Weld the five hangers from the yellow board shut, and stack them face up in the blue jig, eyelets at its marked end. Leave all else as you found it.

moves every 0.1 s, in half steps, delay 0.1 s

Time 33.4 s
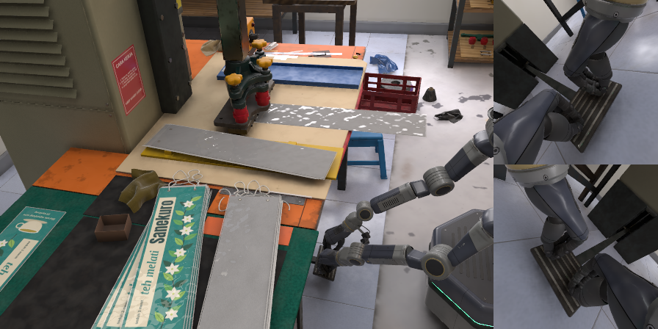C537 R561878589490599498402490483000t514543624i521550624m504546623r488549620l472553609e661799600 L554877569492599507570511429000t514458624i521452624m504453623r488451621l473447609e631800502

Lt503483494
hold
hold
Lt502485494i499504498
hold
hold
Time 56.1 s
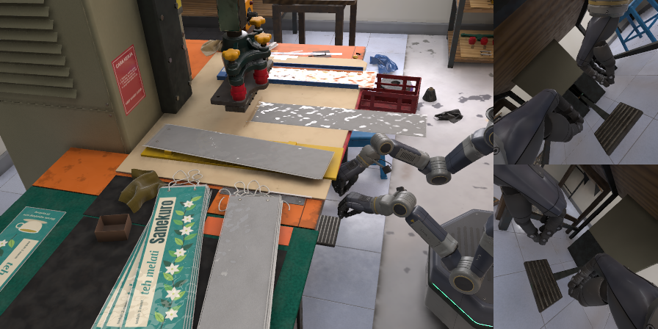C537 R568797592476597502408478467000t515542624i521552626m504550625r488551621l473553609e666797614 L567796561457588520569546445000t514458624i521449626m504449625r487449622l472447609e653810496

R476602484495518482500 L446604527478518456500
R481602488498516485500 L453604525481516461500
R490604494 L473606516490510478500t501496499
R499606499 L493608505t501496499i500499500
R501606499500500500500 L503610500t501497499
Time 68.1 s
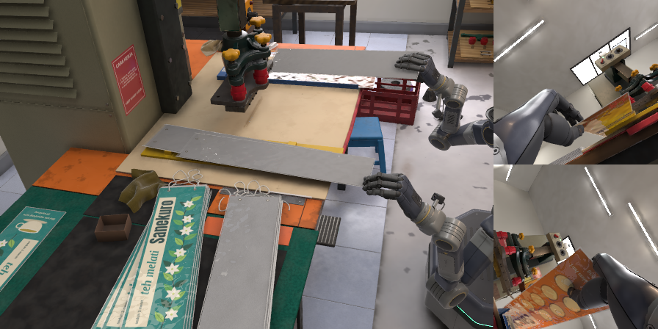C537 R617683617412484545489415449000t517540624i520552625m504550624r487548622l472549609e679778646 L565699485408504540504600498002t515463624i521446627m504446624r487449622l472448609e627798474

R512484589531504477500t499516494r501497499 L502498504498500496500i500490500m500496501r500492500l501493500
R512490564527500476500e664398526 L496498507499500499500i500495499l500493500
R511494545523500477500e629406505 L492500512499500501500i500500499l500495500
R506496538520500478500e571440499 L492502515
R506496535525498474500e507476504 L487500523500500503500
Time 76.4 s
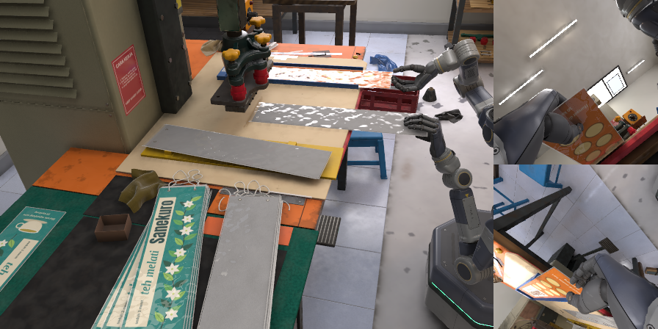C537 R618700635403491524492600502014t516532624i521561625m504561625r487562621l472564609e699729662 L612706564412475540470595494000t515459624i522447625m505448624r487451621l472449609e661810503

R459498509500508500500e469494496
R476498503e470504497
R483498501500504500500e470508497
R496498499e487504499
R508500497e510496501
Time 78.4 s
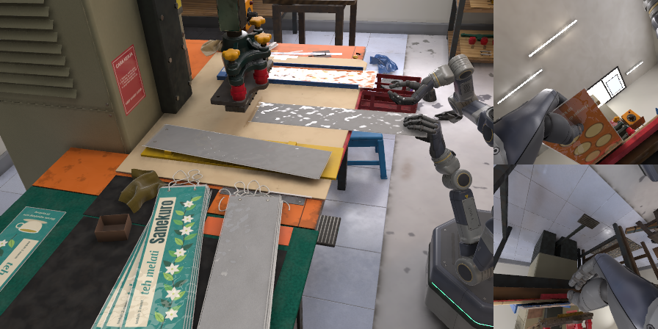C537 R617714629405488530475586456005t515536624i521555626m504557625r487557621l472558609e699749662 L612706564413476542471595494000t516461624i522445625m505448624r488450622l472449609e661810503

R498564482456496525500t500504500i500495499m500495500r500495500 L501500499500500497500t500504500i500496500m500495500r500495500l500495500
R493564481455498524500t500504500m500496500r500496500e517640421 L503498497500498497500
R487566475453502517500t500504500e512622411 L505496494502494491500i500497500m500497501r500492500l500494500
R481564473451506510500t500502500m500499500 L505496488505488480500t500502500m500497501l500493500
R476560470451510504500t501508497i500495498m500498499 L500494473507482471500i499499500
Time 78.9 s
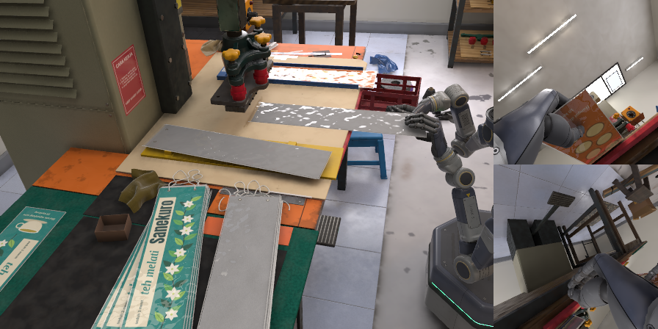C537 R615732624409483537459552425000t515540625i521551625m504550625r487551622l473553609e703788644 L613705563410481539477597494008t515465624i522441625m505442624r488443622l473441609e661810504

R471558469450514499500t501509497m500498499 L493494456510480468500i499499500l500497500
R468554466450516493500t501504498i500497499m500499499 L479496433510480474500
R466550467453516487500t501503499 L468498413508480485500
R461546468454516483500 L463502403505480494500
R460544470455518481500 L465516410501484496500
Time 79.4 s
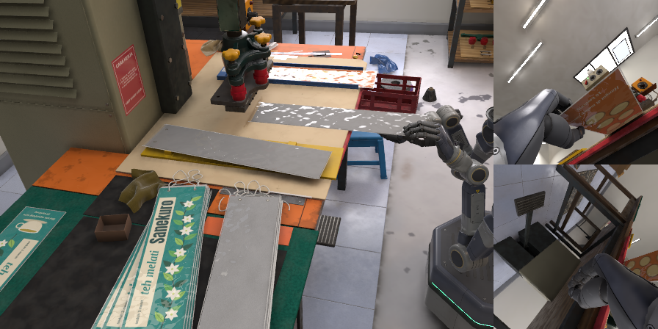C537 R606748616415509553449515415000t515541624i521551625m504550625r487551622l473553609e697802625 L607705545402499521499600500011t515466624i521440625m505440625r488439622l472437609e659807513

R459540471456518480500 L469556448498490490500
R459538471456518477500 L467594492496496486500t500497500i500504500m499503500r500504500l500504500
R457536473458518476500 L462608525493502481500t500496500i500505500m499504500r500505500l500505500
R457536473458516476500 L460608542490508472500i500505500m500504500r500505500l500505500
R456536474456516474500 L457606548485510465500t500497500i500505500m500504500r500505500l500505500
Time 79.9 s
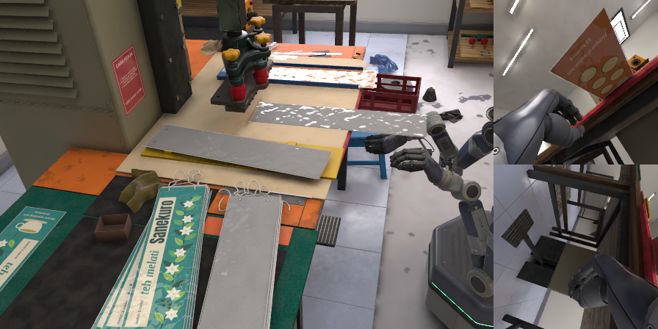C537 R595761608431548554436494424000t515541624i521551625m504550625r487551622l473553609e682799625 L596727540402513516512599496005t516463624i521443625m504443625r488443622l472441609e668812492

R456536474457518473500 L454604545482514463500t499497500i500505500m500504500r500505500l500505500
R455538476459518474500 L451604540481516461500t499497500i500505500m500504500
R453542474459518474500 L451606534481516459500t500497500m500504500r500503500l500503500
R453544474459518474500 L449606533479518457500t500496500
R455548476459518474500 L448606531479520454500t501496499i500504499m500501500
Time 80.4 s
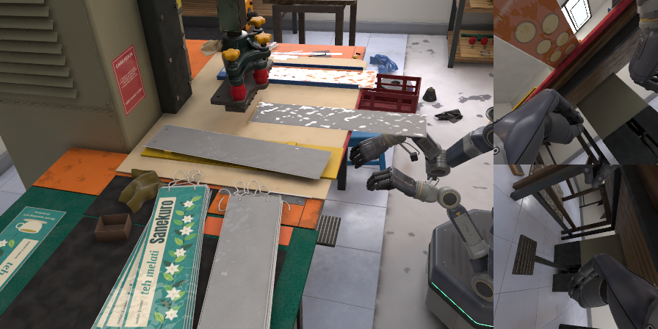C537 R582774601457582537421485441000t515541624i521551625m504550625r487551622l473553609e668794622 L583758551417551523545586475000t515460624i521448626m504449625r488449622l472447609e670812489

R453554477459518474500 L449608530479520454500t501490497i499506498m500502499
R452562476460520475500 L449608530479520454500t501491497
R450572475462522477500 L446608530477520453500t501496499i500503499m500501500
R455584476466522478500 L445608529479522454500t501497499i500503499
R462594480476520484500 L445608529479522454500
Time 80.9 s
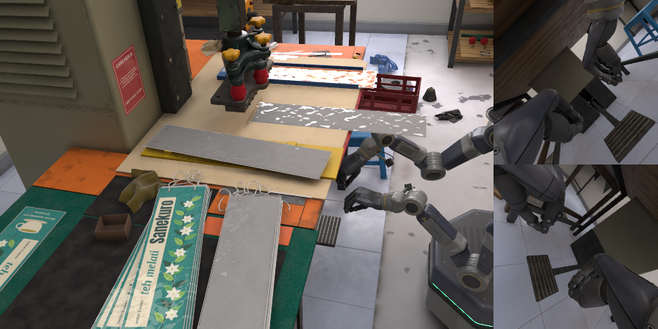C537 R570793593484599507408488464000t515541624i521551625m504550625r487551622l473553609e660792616 L569790560452585521569551449000t515458624i521449626m504450625r488449622l472447609e660811499

R471602482487520494500 L445608529478520456500t501497499
R478604486493520496500 L446608530478520456500
R482604487497518497500 L448608528481518459500t501496499
R488604492e523520486 L467606519487512475500i500501499
R497608497501504501500e526520491 L492608506
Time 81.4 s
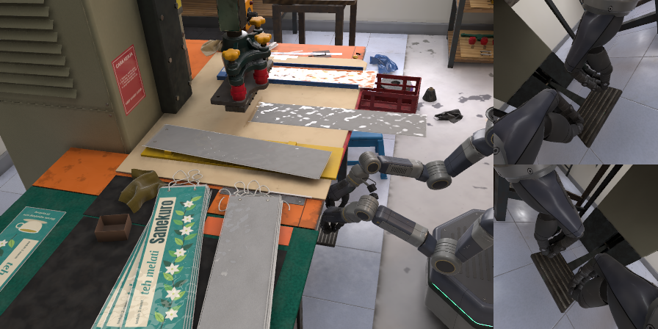C537 R563822588492600498402492482000t515541624i521551625m504550625r487551622l473553609e664798609 L556822567493599507570510429000t514459624i521450626m504450625r488449622l472447609e641803510

R501608501 L503610500500500500500t501497499
R503614500t501506499i500496499m500499500 L503616497t501496498
R503628500t501513495i499492497m500497499 L501630499t501491497i500503499m500502499
R501626501t502519492i499489495m500495498 L501628499t501485494i500505497m501503498
R501624501 L503626497t501482493i499507497m500503498
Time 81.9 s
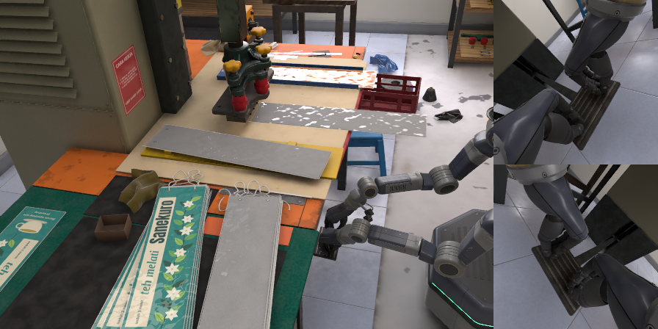C537 R562850588492600498402491483000t515542624i521550625m504549624r487551622l473553609e669802605 L556850568495600507569509428000t515460624i521451625m504452624r488449622l472447609e643804508

R503624503 L503624497t501483494i499506497m500502499
R506608503 L504610498t501483494
R507590501i498492497 L505590497t502483494i499507497
R509570502 L508572494t502484494i499505497
R511572502 L508574494t502485495i499505498
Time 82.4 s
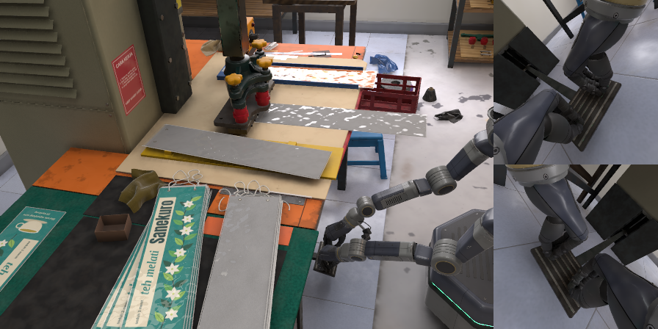C537 R561872588489599499402489483000t513542624i521547624m504546623r487550621l473553609e665800602 L555872568493599507569510429000t514460624i521453625m504453623r488451621l472447609e639802508

R513564504 L511564494
R514554502 L512556492
R516546503 Lt502486495i499504498m500500501
hold
Rt504519493
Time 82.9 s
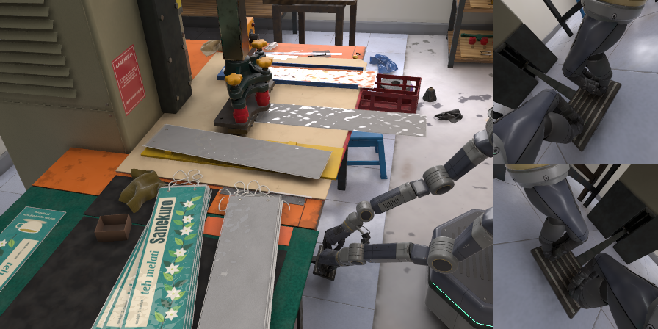C537 R561877588489599499402489483000t513541624i520547624m504546623r487549621l473553609e661798601 L554877568492599507569510429000t514460624i521453625m504453623r488451621l472447609e637801510

Lt502487496
R516538503500498494500 Lt502486495
hold
hold
hold
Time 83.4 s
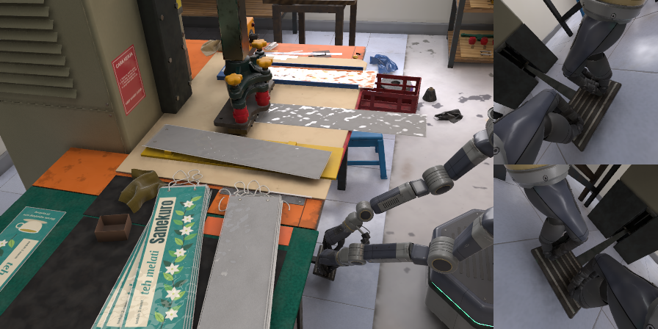C537 R561877588490599499402490483000t513541624i520547624m504546623r488549620l473553609e661798601 L554877568492599507569510429000t514460624i521453625m504454623r488451621l472447609e637801510

hold
hold
L512538492498500496500
hold
hold
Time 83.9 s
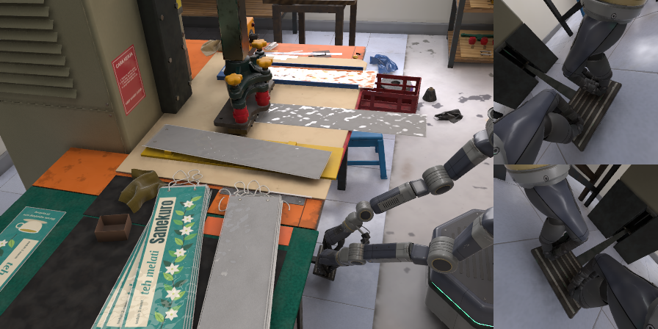C537 R561877588490599499402490483000t513541624i520547624m504546623r488549620l473553609e661798601 L554877568493599507570510429000t514460624i521453624m504454623r488451621l472447609e637801510

hold
hold
hold
hold
hold
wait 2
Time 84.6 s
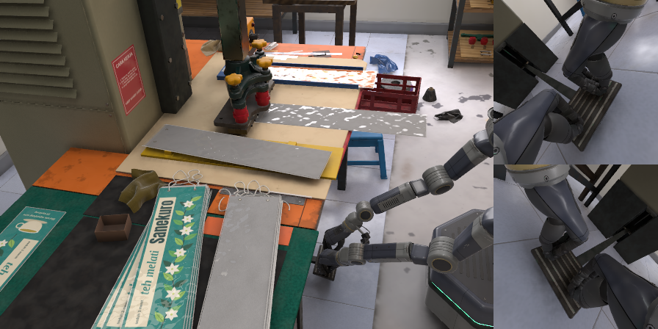C537 R561877588490599499402490483000t513541624i520547624m504546623r488549620l473553609e661798601 L554877568493599507570510429000t514460624i521453624m504454623r488451621l472447609e637801510

hold
hold
hold
hold
R517534502 L514536491
R517514502 L512516492
